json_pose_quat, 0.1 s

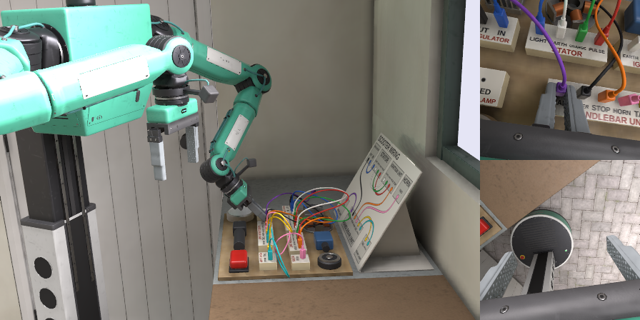R 456 -244 376, 0 0 -100, 1 -100 0, 110. L 377 323 44, 60 28 -75, 42 -91 0, 11. Base. Camera 1026 -1109 671, -43 86 -27, 90 43 -5
{"right": {"position": [0.456, -0.244, 0.376], "rotation": [0.000, 1.000, 0.005, -0.002], "gripper": 0.110}, "left": {"position": [0.377, 0.323, 0.044], "rotation": [0.075, -0.913, -0.203, -0.346], "gripper": 0.011}, "base": [0.000, 0.000, 0.000]}

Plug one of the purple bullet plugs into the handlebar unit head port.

{"left": {"position": [0.377, 0.323, 0.045], "gripper": 0.026}}
